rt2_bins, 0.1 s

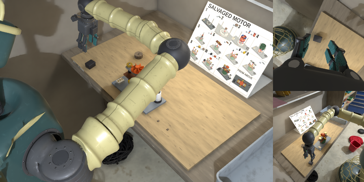R 684 233 156, 2 19 -98, 99 -13 -1, 58. Base. Camera -227 -681 1068, 58 41 -70, 55 -83 -3

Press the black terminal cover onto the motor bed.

0 128 132 117 129 128 128 123 128 128 128
